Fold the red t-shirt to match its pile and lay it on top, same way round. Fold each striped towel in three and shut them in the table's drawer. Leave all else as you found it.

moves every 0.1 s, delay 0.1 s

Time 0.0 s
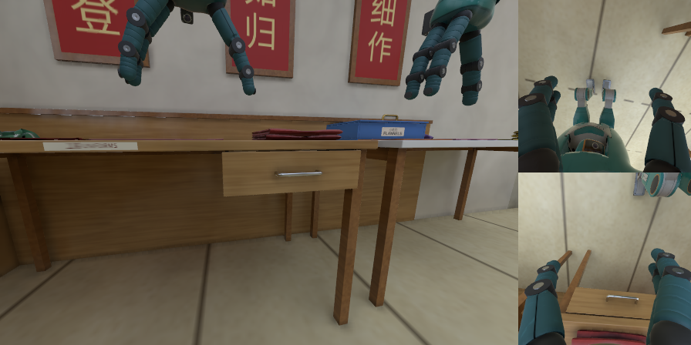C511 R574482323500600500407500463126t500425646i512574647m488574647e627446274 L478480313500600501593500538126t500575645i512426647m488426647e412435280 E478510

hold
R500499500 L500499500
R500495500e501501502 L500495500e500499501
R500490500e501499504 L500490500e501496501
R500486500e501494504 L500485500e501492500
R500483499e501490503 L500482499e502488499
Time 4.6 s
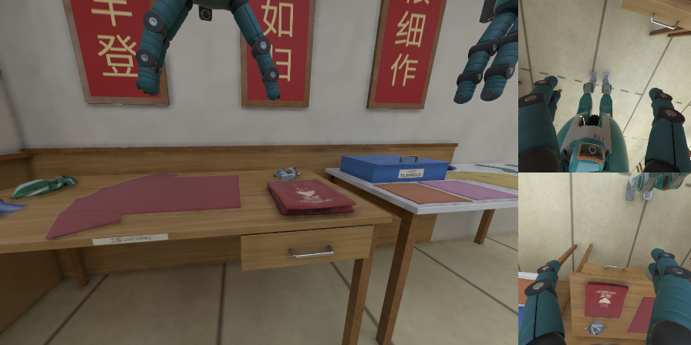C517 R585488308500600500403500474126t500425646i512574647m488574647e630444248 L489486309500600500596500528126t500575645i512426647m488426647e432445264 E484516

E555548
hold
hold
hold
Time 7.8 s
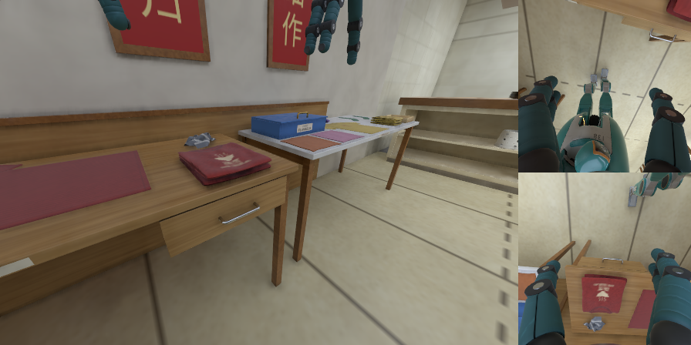C526 R533484340499600500429500430126t500425646i512574647m488574647e603440310 L449482293500600500570500571126t500575645i512426647m488426647e424440225 E454525

B558523487
B561524487
B564526486
B565527486
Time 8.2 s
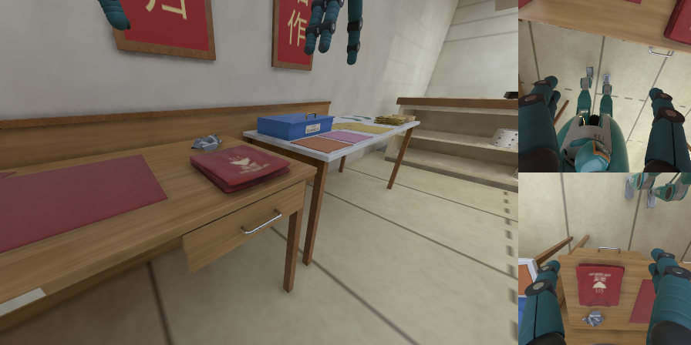C526 R533484340499600500429500430126t500425646i512574647m488574647e604440309 L449482293500600500570500571126t500575645i512426647m488426647e425440224 E454525

R500500500 B566527486
B566527486
B565527486
B563526486
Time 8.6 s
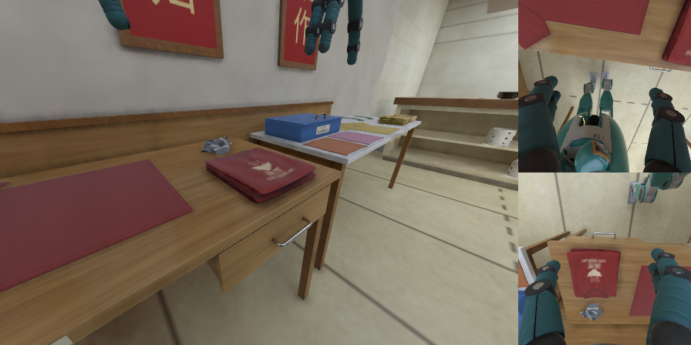C526 R533484340500600500429500430126t500425646i512574647m488574647e604440309 L449482293500600500570500571126t500575645i512426647m488426647e425440224 E454525

B561525487
B558524488
B554522489
B547519490
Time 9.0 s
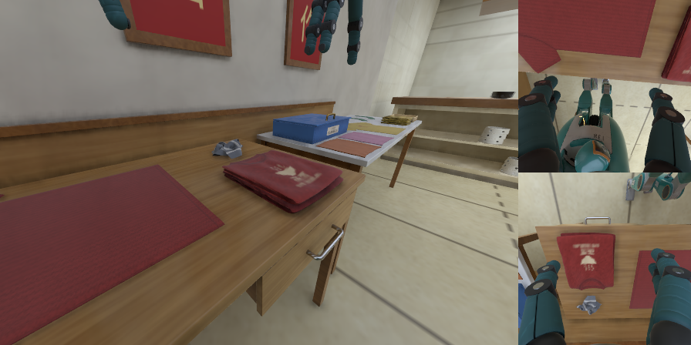C526 R534484340500600500429500430126t500425646i512574647m488574647e604440309 L449482293500600500570500571126t500575645i512426647m488426647e425440224 E454525

B542517491
B537515492
B530513493
B522510495
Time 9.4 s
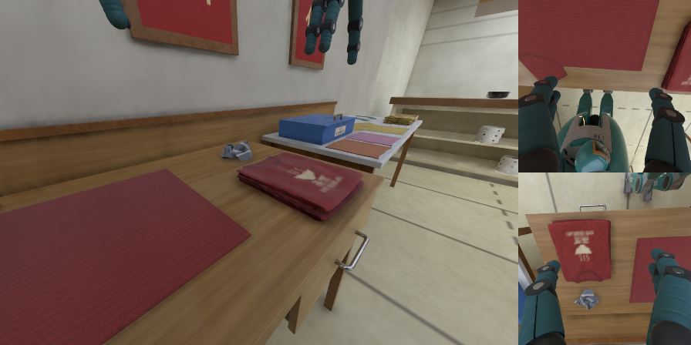C526 R534484340500600500429500430126t500425646i512574647m488574647e603440310 L449482293500600500570500571126t500575645i512426647m488426647e423440225 E454525

B515506497
B508503498
hold
hold
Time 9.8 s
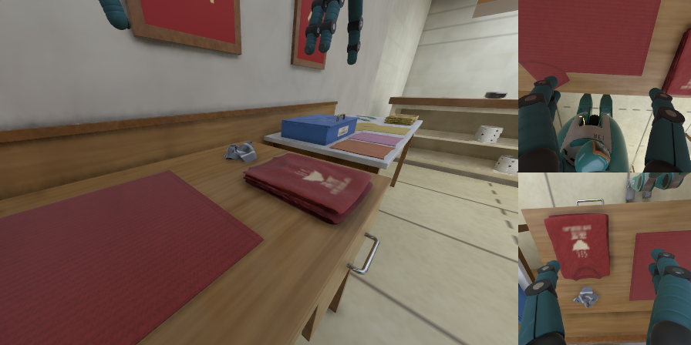C526 R534484340500600500429500430126t500425646i512574647m488574647e602440310 L449482293500600500570500571126t500575645i512426647m488426647e422440226 E454525

hold
hold
hold
E503501
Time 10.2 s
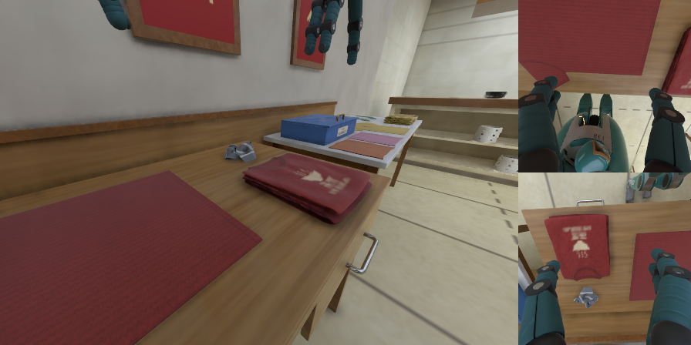C526 R533484340500600500429500430126t500425646i512574647m488574647e601440310 L449482293500600500570500571126t500575645i512426647m488426647e422440226 E454525

E521508
E551519
E585532
E612542
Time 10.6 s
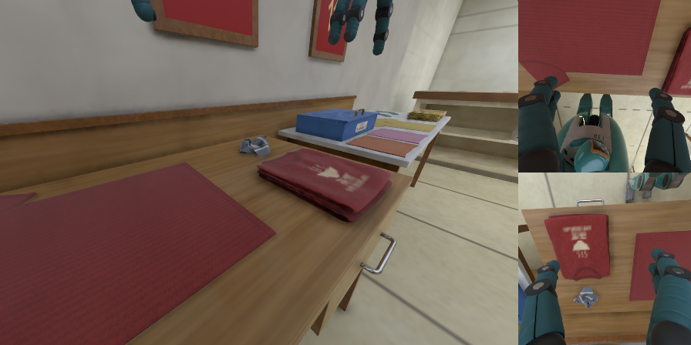C528 R547483336500600500421500439126t500425646i512574647m488574647e611439298 L458481299500600500578500563126t500575645i512426647m488426647e422439235 E461527

E625547
E622545
E600537
E565524
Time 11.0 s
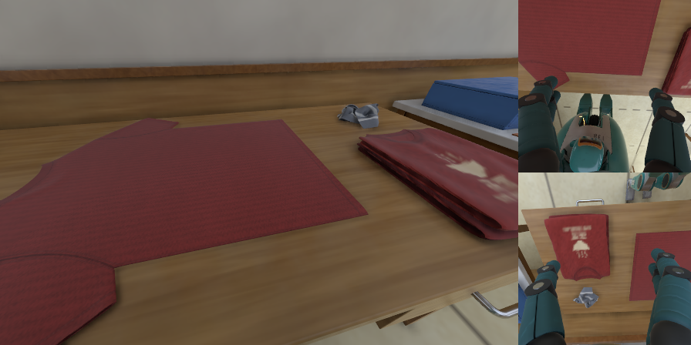C539 R595478299500600500401500485126t500425646i512574647m488574647e631435234 L499476311500600500599500516126t500575645i512426647m488426647e437435273 E490538

hold
hold
hold
hold
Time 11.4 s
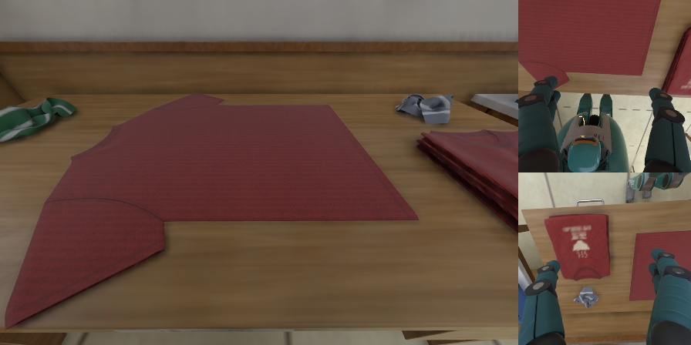C543 R605477283500600500400500502126t500425646i512574647m488574647e631433213 L512475310500600500600500500126t500575645i512426647m488426647e445433283 E500542

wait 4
R502501500
R504503499500499500500
R506505498
R507507498501498500500
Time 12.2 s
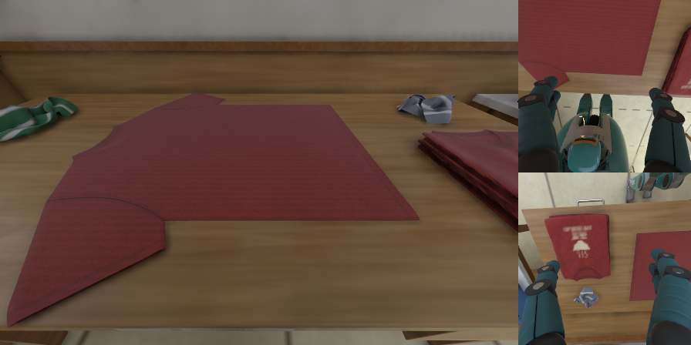C543 R606478282500600501400500501126t500425646i512574647m488574647e631434212 L513475310500600500600500500126t500575645i512426647m488426647e445433283 E500542

R509509498501497501500
R510512498501497501500
R510514499501496501500
R509517499501495501500e508514495
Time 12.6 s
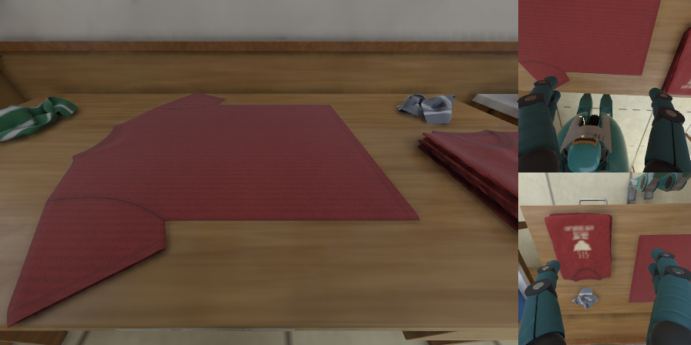C543 R610481281499600502400499498126t500425646i512574647m488574647e633438210 L513475310500600500600500500126t500575645i512426647m488426647e445433283 E500542

R507520499501493502500e509520497
R504522501501492502500e509523498
R501524502501491502500e507522501
R497528503500489503500e506523504
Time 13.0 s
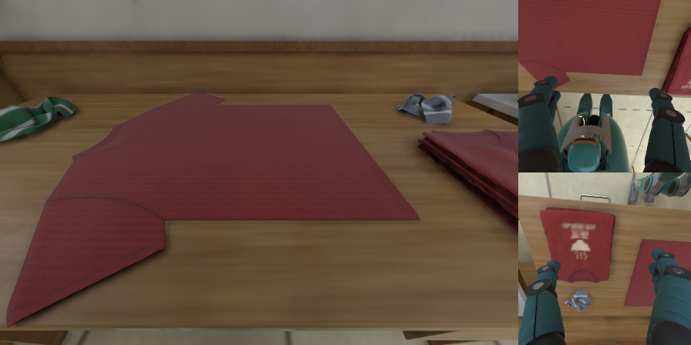C543 R613490281497600503401497488126t500425646i512574647m488574647e636445209 L513475310500600501600500500126t500575645i512426647m488426647e445433283 E500542

R493530505500487503500e506526507
R488529508501485503500e505526511
R482529509501483503500e502526514 Le500500500
R477530510501482503500e500526518
